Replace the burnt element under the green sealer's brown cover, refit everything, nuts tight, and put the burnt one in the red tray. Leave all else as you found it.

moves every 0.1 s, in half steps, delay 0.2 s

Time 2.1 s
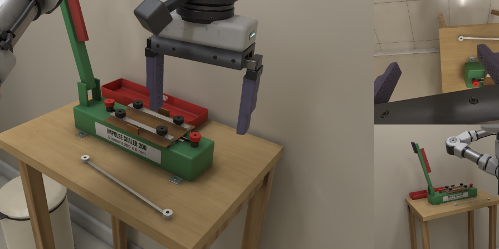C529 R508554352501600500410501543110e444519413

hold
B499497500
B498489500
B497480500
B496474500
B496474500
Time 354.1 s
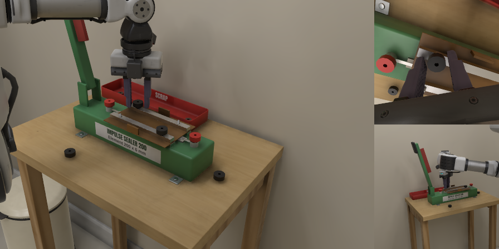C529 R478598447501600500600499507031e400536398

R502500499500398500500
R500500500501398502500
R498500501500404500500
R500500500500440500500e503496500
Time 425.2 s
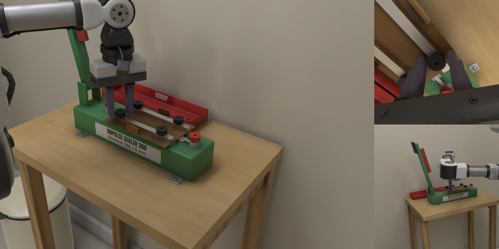C529 R469598434501600501419501441031e389544391

R500500500500390500500
R500500500500390500500
R500500500500390500500
R500500500502390499500
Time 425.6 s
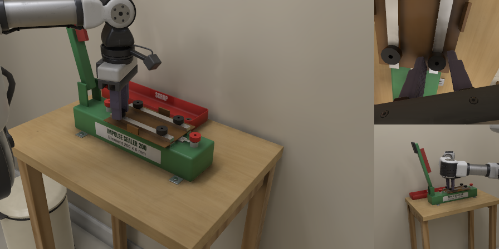C529 R469598434500600501489501401031e389540391

R500500500502388499500
R500500500500388500500e502488499
R500500500500390500500
R500500500500390500500
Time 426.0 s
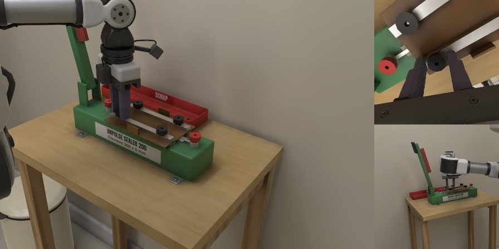C529 R469598434500600501566500425031e389537390

R500500500500390500500
R500500500500390500500
R500500500500390500500
R500498500500390500500
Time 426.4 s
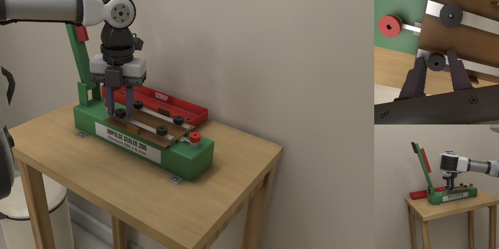C529 R469598434500600500600500499031e390533390

R500498500500390500500
R500500500500388500500e502482496
R500500500500388500500
R500500500500398500500
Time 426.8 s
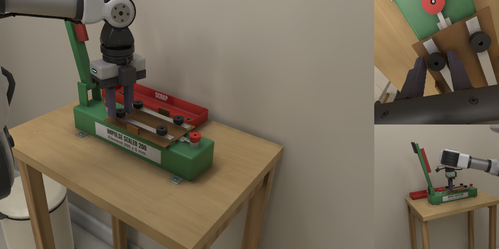C529 R469598434501600500568500573031e391528389

R500500500500436500500
hold
hold
R500500500500500500469
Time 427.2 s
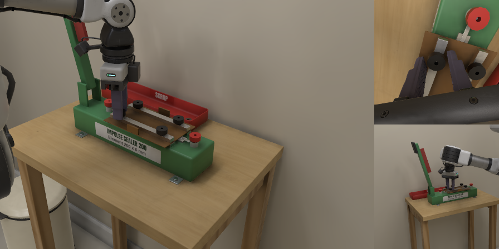C529 R469598434501600500505500600031e392524388

hold
hold
hold
hold
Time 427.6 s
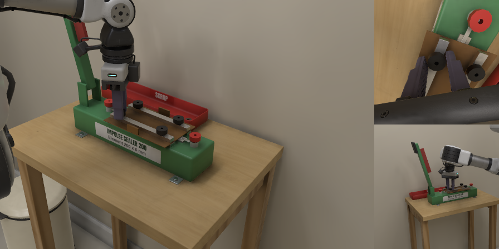C529 R469598434501600500504500600023e392524388

hold
R500500500500508500500
R500500500500546500500
R500500500500588500500
R500500500500608500500
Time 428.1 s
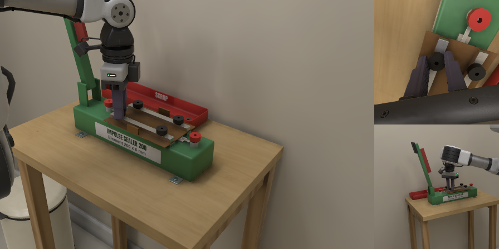C529 R469598434501600500511500599023e392524388

R500500500500610500500
R500500500500610500500e494530505
R500500500500610500500
R500500500500610500500
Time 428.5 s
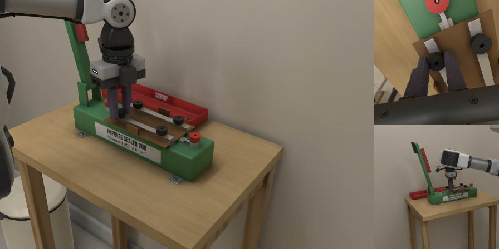C529 R469598434501600500572499570023e391528389

R500500500500610500500
R500500500500612500500
R500500500500612500500
R501500502500610500500
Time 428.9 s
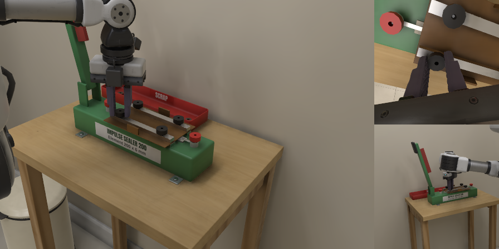C529 R469598434500600500599500484023e390534390

R501500502500610500500
R501500502500610500500
R500500500500610500500
R500500500500612500500e496522501
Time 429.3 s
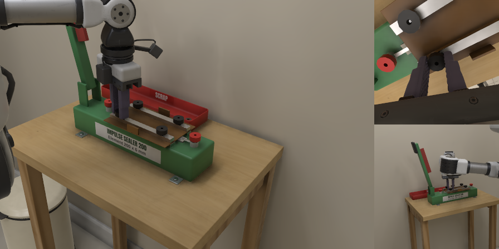C529 R469598434500600500562500422023e389537390

R500500500500612500500
R501500502500610500500
R501500502500610500500
R501500502500610500500
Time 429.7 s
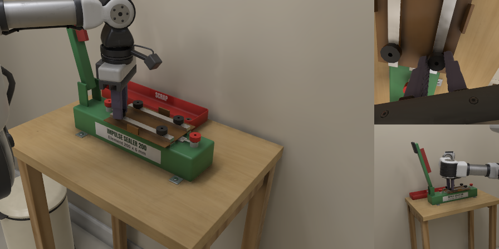C529 R469598434500600501474501404023e389541391

R501500502500610500500
R501500502500610500500
R501500502500612500500
R501500502500612500500
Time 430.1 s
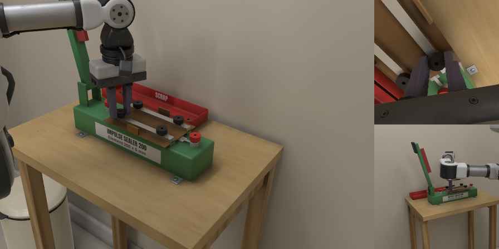C529 R469598434501600501411501454023e389544391

R501500502500610500500
R501500502499610498500e502516503
R501500502499604498500
R501500502500564500500
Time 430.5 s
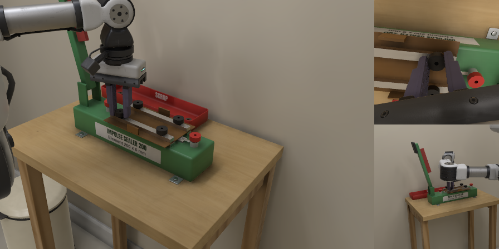C529 R469598434501600501407501536023e389546391

R501500502500522500500
hold
hold
R501500502499500498510
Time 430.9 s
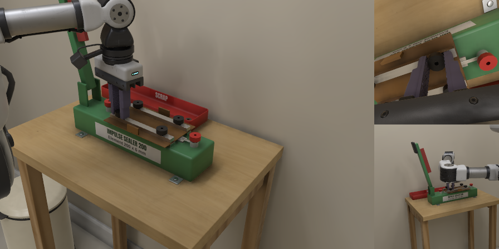C529 R469598434501600500427500569023e389548391

R501500502499500498509
hold
hold
hold
hold
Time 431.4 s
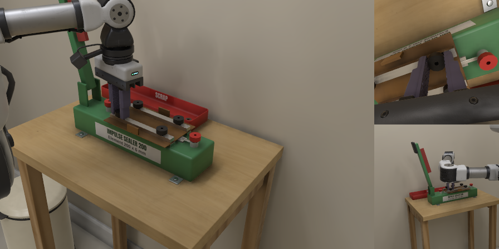C529 R469598434501600500428500569023e389548391

R500500497500490500500
R499500498500452500500
R500500500500412500500
R500500500500394500500
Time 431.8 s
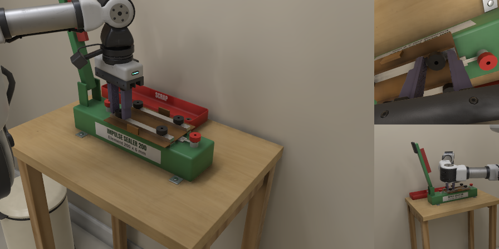C529 R469598435501600500427501568032e389548391

R500500500500390500500
R500500500500390500500
R500500500500390500500e500498500
R500500500500390500500
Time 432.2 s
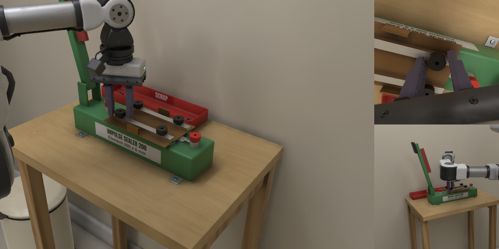C529 R469598434501600501400501500032e388545391

R500500500500390500500
R500500500500388500500
R500500500500388500500
R500500500500390500500
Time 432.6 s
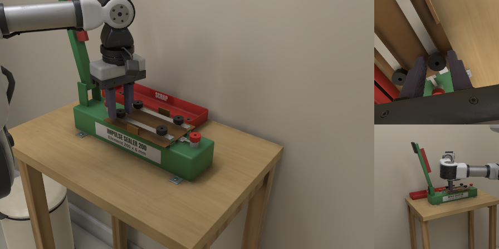C529 R469598434501600501433501426032e389544391

R500500500500390500500
R500500500500390500500
R500500500500390500500
R500500500500390500500
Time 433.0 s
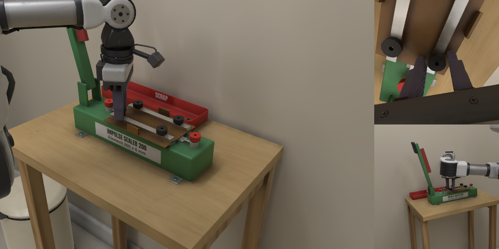C529 R469598434500600501510501401032e389540391

R500500500500390500500
R499500498500388500500
R500500500500388500500
R500500500500390500500
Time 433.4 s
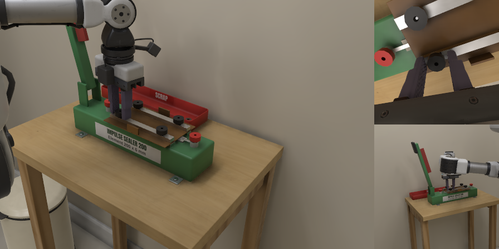C529 R469598434500600500574500432032e389537390

R500500500500390500500e499486496
R500500500500390500500
R500500500500390500500
R500498500500390500500
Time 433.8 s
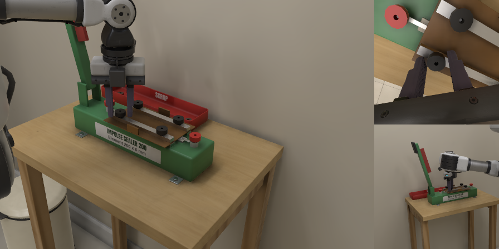C529 R469598434501600500598499520032e390533390

R500500500500390500500
R500500500500390500500
R500500500500396500500e505480496
R500500500500436500500
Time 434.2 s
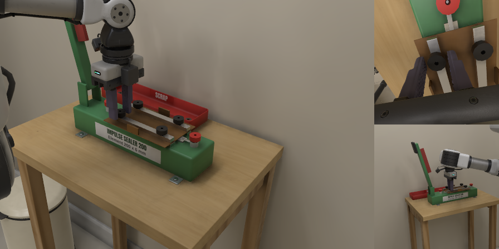C529 R469598434501600500551499586032e391528389

R500500500500478500500
hold
R500500500500500500469
hold
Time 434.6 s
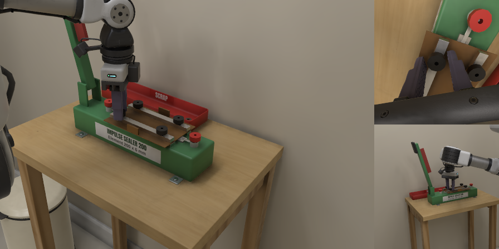C529 R469598434501600500504500600032e391525388

hold
hold
hold
hold
R500500500500508500500
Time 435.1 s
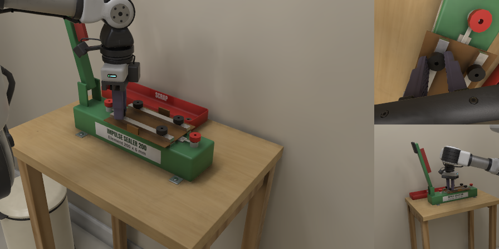C529 R469598434501600500504500600023e391525388

R500500500500544500500
R500500500500582500500
R500500500500602500500
R500500500500604500500
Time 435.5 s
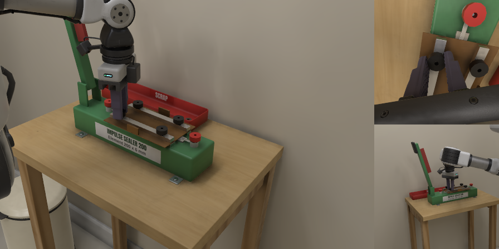C529 R469598434501600500527499596023e391526388

R500500500500604500500
R500500500500606500500e496526505
R500500500500606500500
R500500500500604500500
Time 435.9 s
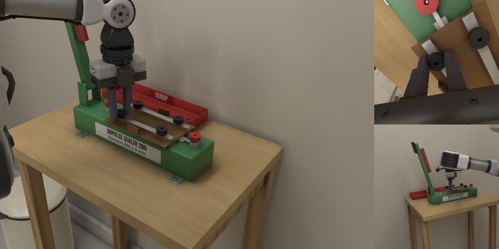C529 R469598434501600500587499549023e390530389

R500500500500604500500
R500500500500606500500
R500500500500606500500
R500500500500604500500
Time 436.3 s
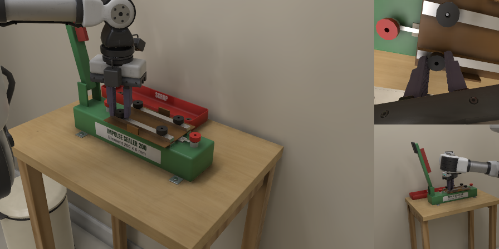C529 R469598434500600500596500473023e390535390

R500500500500604500500
R500500500500606500500
R500500500500606500500e496522501
R500500500502606499500
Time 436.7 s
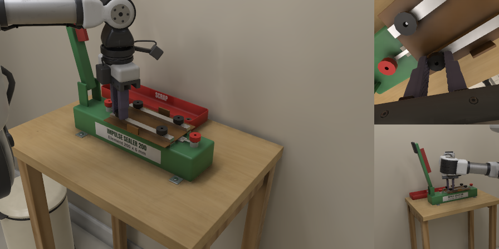C529 R469598434500600500548500412023e389538390

R500500500502604499500
R500500500500604500500
R500500500500606500500
R502500499500606500500
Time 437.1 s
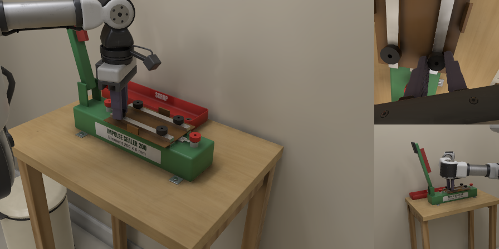C529 R469598434501600501471501404023e389542391

R502500499500604500500
R502500499500602500500
R500500500500592500500
R500500500500580500500
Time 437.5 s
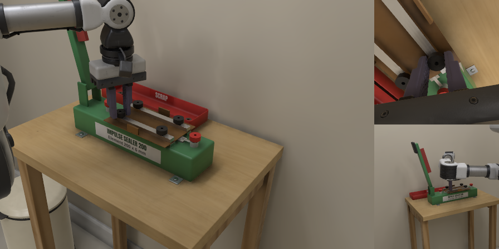C529 R469598434501600501417501445023e388544391

R500500500500564500500
R502500499500548500500
R502500499500528500500
hold
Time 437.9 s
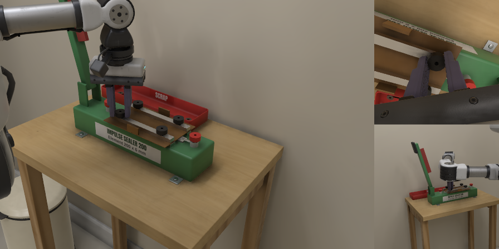C529 R469598434501600501400501502023e388545391

hold
R500500500500516500500
R500500500500532500500e501510502
R500500500500538500500
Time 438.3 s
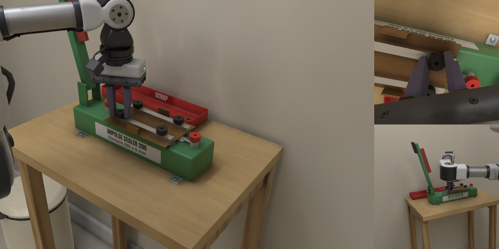C529 R469598434501600501401501516023e388546391

R502500499500536500500
R502500499500522500500
R502500499500510500500
hold
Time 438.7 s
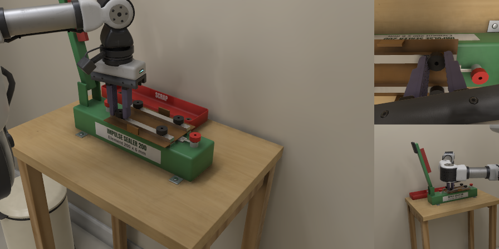C529 R469598434501600501408501539023e388547391

hold
R500500500500502500510
R500500500500502500508
hold
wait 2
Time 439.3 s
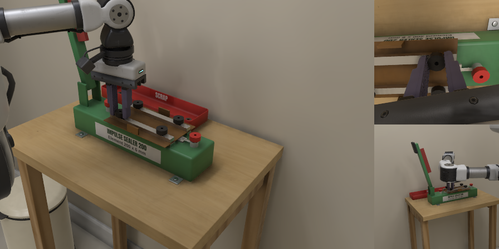C529 R469598434501600501409501541023e388547391

hold
hold
hold
R500484500
R500464500500500500540
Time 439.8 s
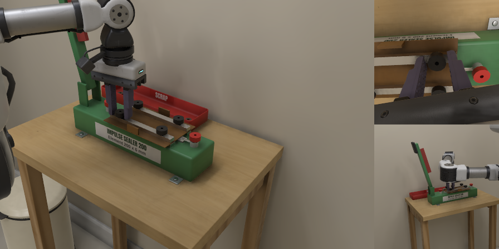C529 R469598434501600501409501542031e389547391

R500438497500500500540
R498418491500500500540
R495410474500500500540
R489416453500498500540e484430469
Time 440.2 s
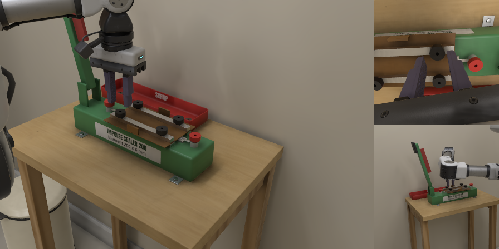C529 R469588434501600501409501542033e389543391

R487432437500498500540e477432460
R487448430500500500540e473458461
R488462438497500500526e477478470
R491470452
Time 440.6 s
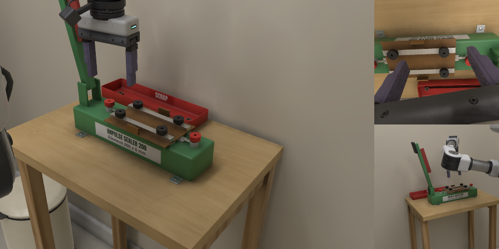C529 R467571423501600502409501541091e386530385

R493480465
R496488478
R497494490
hold
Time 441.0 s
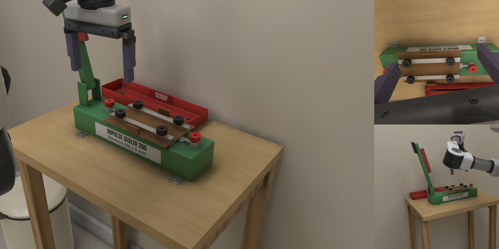C529 R465566414501600501409501541110e382526380

hold
hold
hold
hold
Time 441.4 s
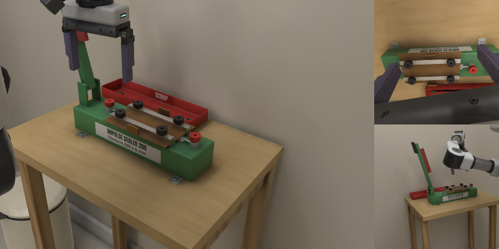C529 R464565412501600500409501541110e381526379

hold
hold
hold
hold
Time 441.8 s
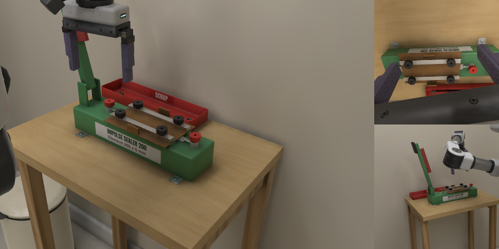C529 R464565412501600500409501541110e381526379

hold
hold
hold
hold
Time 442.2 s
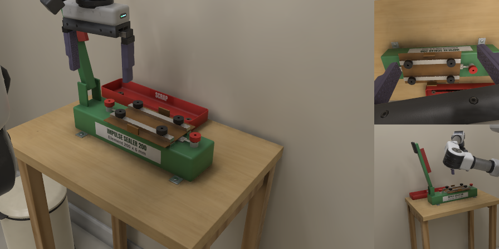C529 R464565412501600500409501541110e381526379

done
